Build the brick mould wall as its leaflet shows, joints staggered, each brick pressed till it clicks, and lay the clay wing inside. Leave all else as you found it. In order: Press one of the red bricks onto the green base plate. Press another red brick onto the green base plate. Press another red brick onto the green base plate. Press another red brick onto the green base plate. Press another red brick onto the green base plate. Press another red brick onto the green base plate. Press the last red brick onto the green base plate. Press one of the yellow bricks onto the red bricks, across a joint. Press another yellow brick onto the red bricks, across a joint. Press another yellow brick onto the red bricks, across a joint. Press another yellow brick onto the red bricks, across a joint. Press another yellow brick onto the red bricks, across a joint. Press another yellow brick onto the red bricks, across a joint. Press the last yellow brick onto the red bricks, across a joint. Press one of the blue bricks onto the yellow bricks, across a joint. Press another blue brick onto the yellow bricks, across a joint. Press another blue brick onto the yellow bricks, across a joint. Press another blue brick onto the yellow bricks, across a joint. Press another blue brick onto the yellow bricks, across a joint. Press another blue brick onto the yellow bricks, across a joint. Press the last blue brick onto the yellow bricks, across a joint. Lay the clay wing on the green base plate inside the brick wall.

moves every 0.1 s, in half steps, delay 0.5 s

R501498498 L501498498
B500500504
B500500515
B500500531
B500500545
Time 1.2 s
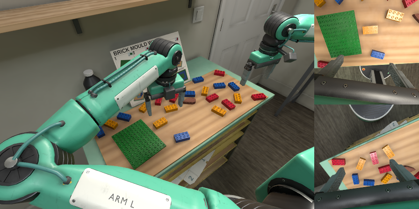C544 R602600386500600501406500466110e693558389 L505604350501600500594499535110e449562278

B500500557
B500500566
B500500571
B500500574
B500500573
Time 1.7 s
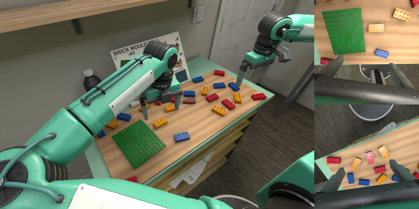C544 R595600386500600501408500460110e688558393 L501604344501600500591499541110e449562271

B500500568
B500500560
B500500548
B500500535
B500500519
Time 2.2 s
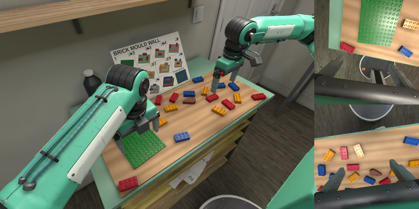C544 R564600378500600501421501439110e654558408 L483604314501600500579499562110e451562233

hold
hold
hold
hold
hold
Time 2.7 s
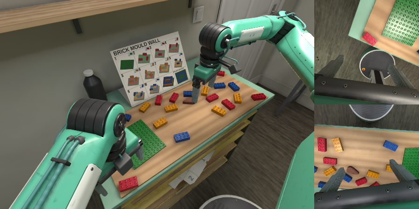C544 R543600368500600501433501426110e624558414 L475604291501600501566499575110e459562202

R507502502500502500500 L502502499500494500500
R517508508500506500500 L501506502500486500500
R534524519500510500500 L499516504500476500500
R554536529500514500500 L498528509500468500500
R568546537500516500500 L499536511500466500500
R576550543500514500500 L497538511501464502500
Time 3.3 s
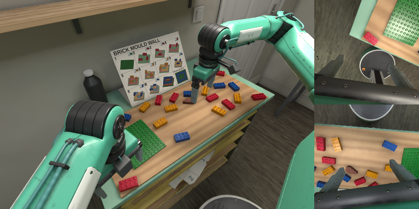C544 R543600368500600501433501426110e622558414 L475604290501600500566499575110e460562200

R579552544500514500500e597538504 L497540511501464502500
R579552544500516500460e599534497 L497540511500466500460
R576552543500516500460 L495540512500466500460
R576552543500514500460 L495540512501464502460
R577552545500514500464 L494542510500464500460e496506514
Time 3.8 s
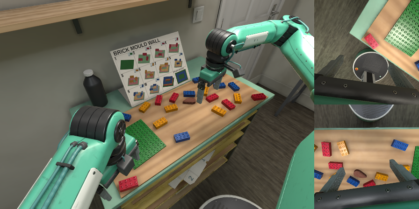C544 R553608374500600501426501432110e634563417 L475610292501600500548499588110e459564201

R576550543500514500500 L495540512500466500475
R571548538500516500500 L494540510500466500500
R561542533500514500500 L494540510501466502500
R542528524500512500500 L494538510501464502500
R522514513500508500500 L496532509502466499500
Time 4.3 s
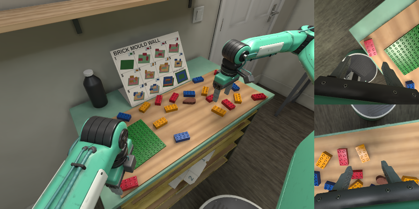C544 R575623387500600500417500444055e666576414 L473622296500600500514500599058e458567205

R507504504 L497522505502474499500
L498510501500482500500
L499502498500490500500
hold
hold
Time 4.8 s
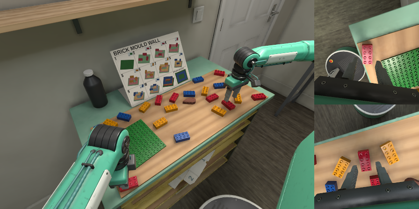C544 R590634396500600500411499454044e682581409 L472632299500600500485500599044e457569208

hold
hold
hold
R501496496 L501498498
L501498496
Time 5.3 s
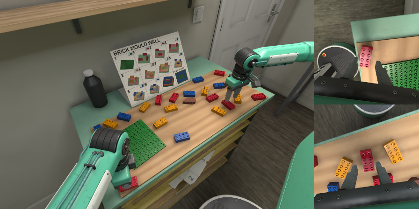C544 R591635396500600500411500455044e683582408 L471635300500600500470500596044e456571209

hold
L501498498
hold
R499500498
R499506498
R499514498499502498500
R498524499
R498530499
R499532498
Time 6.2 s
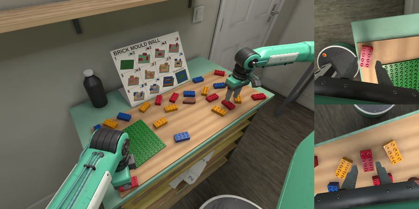C544 R591634396500600500411500455044e683582408 L471635299500600500471500596044e456571208

R501532498
R501522498
R501510498500500500476
R501504498
hold
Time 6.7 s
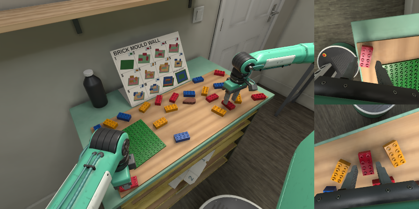C544 R590641396501600500410500456044e681583409 L471635299500600500471500596044e456571208

hold
hold
R499494498
R497482497
R480460487502498499500e477482513
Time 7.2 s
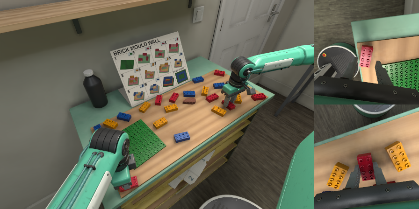C544 R590644396501600500410500456030e681584409 L471635299500600500471500596044e456570208

R460446476500496500500
R436450464500494500500
R416464453500494500500
R404480446500494500500e377476534
R401492444500496500500e370478526
R403498444500496500500e372480517
R404500446501494502500
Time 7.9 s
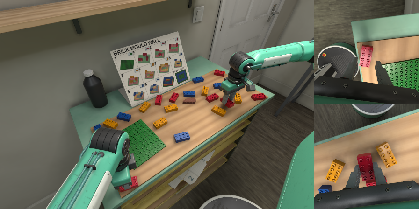C544 R584636393500600500411500454030e676581411 L471635299500600500471500596044e456570208

R404500446501494502500
R404500446501494502500
R402498446
R404500446501496502500e384494478
R404500446500494500500e386494472
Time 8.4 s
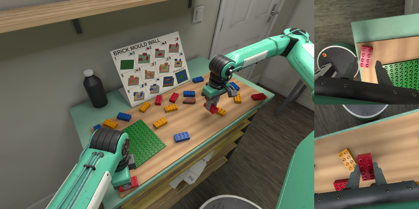C544 R556633378501600500414501449030e639574418 L471635299500600500471500596044e456571208

R404500446500494500500e390494464
R404506446499494502500
R404510446499494502500
R404512448501494502500
R407512449
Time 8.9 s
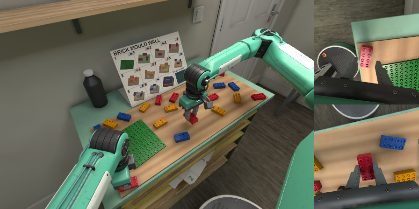C544 R530633364501600500416501446030e607573414 L471635299500600500471500596044e456570208

R414514453501496502500
R426514458501494502500
R451512472
R476510488501496502500
R493508498
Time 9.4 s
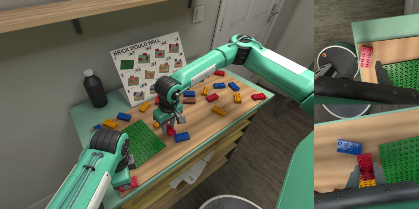C544 R504636350501600500419501442030e581575401 L471635299500600500471500596044e456571208

hold
hold
hold
hold
hold
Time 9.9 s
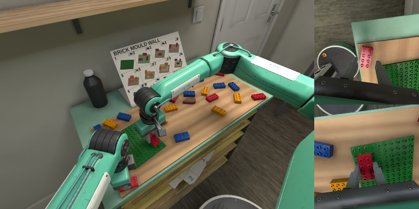C544 R492639343501600500421501439030e570577393 L471635299500600500471500596044e456571208

R505498503
R507498502
hold
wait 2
R504504499498500501500
R506510498
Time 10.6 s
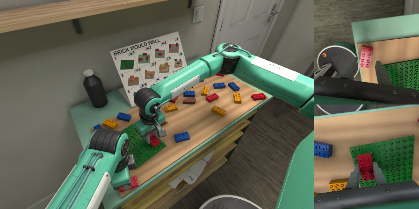C544 R492640343501600500421501439030e570577393 L471635299500600500471500596044e456571208

R506510498
R504510501500498500500
R502518501
R502528501
R502534501
hold
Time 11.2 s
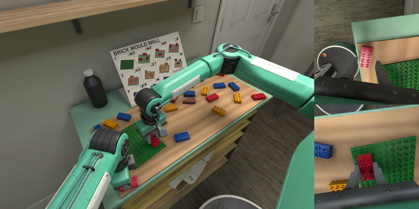C544 R493641343500600499421500439030e571579393 L471635299500600500471500596044e456571208

R502522501499500498500
R502510501
R502506501
hold
hold
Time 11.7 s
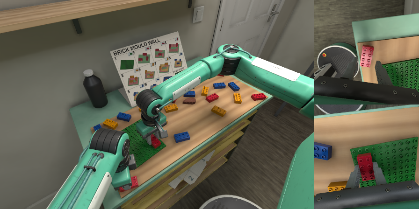C544 R493642343500600499421499438030e571579393 L471635299500600501471500596044e456571208

hold
R504520499
R504534499e495516497
R504538499e495518497
Re495518497
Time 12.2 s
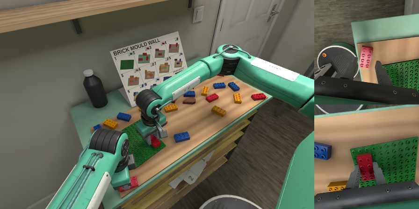C544 R493642343500600499421500438030e571579393 L471635299500600500471500596044e456571208

R504524501
R504506499
R504502499
hold
hold
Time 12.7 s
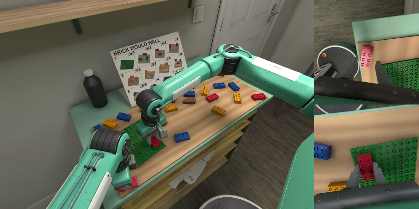C544 R493642343500600500421499438030e570579393 L471635299500600501471500596044e456570208

hold
R504500499499500498514
R504498499
hold
hold
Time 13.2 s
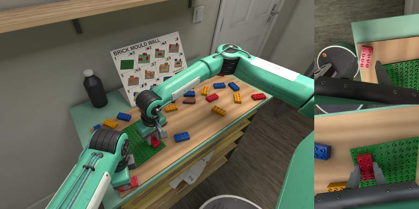C544 R493642343500600500421500438030e571579393 L471635299500600500471500596044e456571208

R504490501
R504482501
R502470501
R502462506500504500500
R505470524500514500500
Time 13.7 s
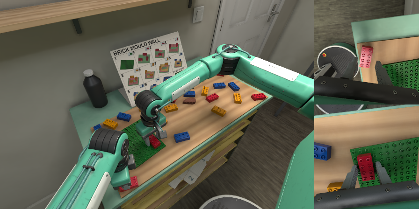C544 R493642343501600499421500438044e570579393 L471635299500600500471500596044e456571208

R508486545500526500500
R511494578500534500500
R511498601501536502500
R515498612501536502500
R515500614500536500500
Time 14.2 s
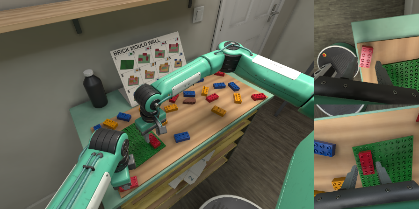C544 R493636344501600499420500440044e571576393 L471635299500600500471500596044e456571208

R513500615502538499500
R513500613502538499500
R515502614500536500500
R515504612500536500500e529500515
R513506604502536501500e522500511
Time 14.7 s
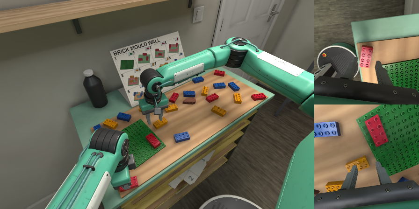C544 R496635367500600499406500467044e581575401 L471635299500600500471500596044e456571208

R511504590502534501500
R509504562502528499500
R507502533500520500500
R503500510500510500500
R502498501
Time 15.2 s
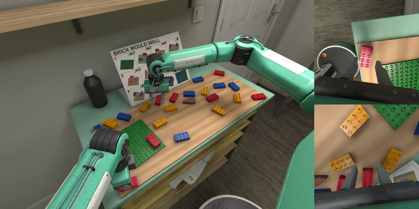C544 R499636397500600499400500500044e590576407 L471635299500600500471500596044e456571208

hold
hold
hold
hold
R501498498
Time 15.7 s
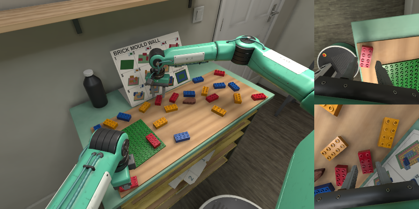C544 R500637408500600499402500519044e593577408 L471635299500600500471500596044e456571208

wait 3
R504510499
R504522499
R504530499
R504528499
R504520499
R502510499502500501476
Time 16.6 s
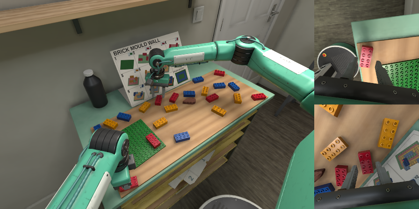C544 R500637408500600499402500519044e593577408 L471635299500600500471500596044e456571208

hold
R502500499
hold
hold
R501492498
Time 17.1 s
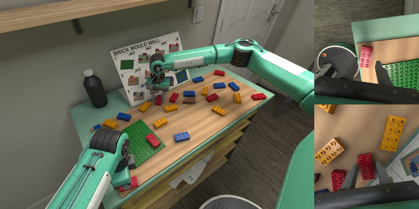C544 R500644408500600499402500519044e593580408 L471635299500600500471500596044e456571208

R500480494500504500500
R493462481500514500500
R482450464500524500500
R465454441500530500500
R456470423500532500500
R449486415500532500500
